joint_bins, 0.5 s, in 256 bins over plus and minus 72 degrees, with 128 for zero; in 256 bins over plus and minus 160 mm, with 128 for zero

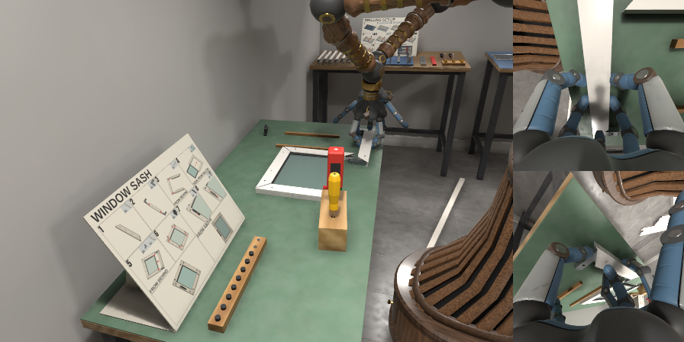R joints 55 79 -126 112 88 -41 -53, 504 -134 33, -10 46 -88, -24 85 47, 37, tips 0 -28 179, 144 0 159, 0 28 179, -146 0 158. L joints 12 88 -131 111 71 -54 -19, 475 -7 16, -1 3 -100, 57 82 2, 48, tips 0 36 178, 35 -4 177, 4 -32 176, -35 4 176. Torso joints 463. Base. Camera 84 1424 653, 48 -74 -46, -85 -52 -6

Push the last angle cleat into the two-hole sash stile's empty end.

124 147 128 140 114 117 152 47 128 127 128 128 128 128 128 128 128 128 128 128 129 130 130 131 129 127 128 43 128 128 128 128 128 128 127 128 128 128 128 128 128 128 128 128
